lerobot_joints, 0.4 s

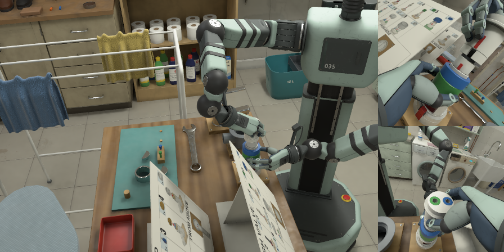R joints 116 49 53 82 69 -67 -125, 408 -252 199, -53 9 -84, 15 99 1, 39, tips 13 13 104, 20 64 105, 5 65 105, -8 35 47. L joints 66 -3 49 82 -48 26 -23, 407 -244 92, -12 -99 -8, -99 12 -2, 52, tips 16 -8 105, 20 -73 107, 6 -72 105, -9 -37 48. Torso joints 741. Base. Camera 1326 -134 950, -74 -26 -62, -29 95 -6
{"right_j1.pos": 115.7, "right_j2.pos": 48.7, "right_j3.pos": 53.4, "right_j4.pos": 81.8, "right_j5.pos": 69.1, "right_j6.pos": -66.9, "right_j7.pos": -125.1, "right_grip.pos": 48, "right_thumb_x.pos": 12.8, "right_thumb_y.pos": 13.5, "right_thumb_z.pos": 104.5, "right_index_x.pos": 20.4, "right_index_y.pos": 64.2, "right_index_z.pos": 105.4, "right_middle_x.pos": 4.6, "right_middle_y.pos": 65.1, "right_middle_z.pos": 105.0, "right_ring_x.pos": -8.1, "right_ring_y.pos": 35.5, "right_ring_z.pos": 47.3, "left_j1.pos": 66.4, "left_j2.pos": -2.5, "left_j3.pos": 48.7, "left_j4.pos": 81.7, "left_j5.pos": -48.1, "left_j6.pos": 26.1, "left_j7.pos": -22.5, "left_grip.pos": 64, "left_thumb_x.pos": 16.1, "left_thumb_y.pos": -8.5, "left_thumb_z.pos": 104.6, "left_index_x.pos": 20.2, "left_index_y.pos": -73.2, "left_index_z.pos": 107.3, "left_middle_x.pos": 6.2, "left_middle_y.pos": -72.0, "left_middle_z.pos": 105.1, "left_ring_x.pos": -8.9, "left_ring_y.pos": -37.0, "left_ring_z.pos": 47.6, "t1.pos": 740.6, "forward.pos": 0.0, "left.pos": 0.0, "turn_left.pos": 0.0}

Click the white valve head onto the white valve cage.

{"right_j1.pos": 112.9, "right_j2.pos": 49.2, "right_j3.pos": 53.6, "right_j4.pos": 81.6, "right_j5.pos": 66.3, "right_j6.pos": -65.4, "right_j7.pos": -124.6, "right_grip.pos": 29, "right_thumb_x.pos": 15.8, "right_thumb_y.pos": 48.4, "right_thumb_z.pos": 92.5, "right_index_x.pos": 18.3, "right_index_y.pos": 45.6, "right_index_z.pos": 101.2, "right_middle_x.pos": 4.4, "right_middle_y.pos": 46.6, "right_middle_z.pos": 99.1, "right_ring_x.pos": -8.0, "right_ring_y.pos": 34.7, "right_ring_z.pos": 48.0, "left_j1.pos": 65.8, "left_j2.pos": -2.8, "left_j3.pos": 48.7, "left_j4.pos": 80.7, "left_j5.pos": -46.9, "left_j6.pos": 25.9, "left_j7.pos": -21.5, "left_grip.pos": 46, "left_thumb_x.pos": 16.0, "left_thumb_y.pos": -47.5, "left_thumb_z.pos": 92.6, "left_index_x.pos": 18.4, "left_index_y.pos": -61.9, "left_index_z.pos": 107.0, "left_middle_x.pos": 4.4, "left_middle_y.pos": -49.1, "left_middle_z.pos": 99.2, "left_ring_x.pos": -8.8, "left_ring_y.pos": -36.8, "left_ring_z.pos": 47.1, "t1.pos": 740.0, "forward.pos": 0.1, "left.pos": 0.0, "turn_left.pos": 0.0}
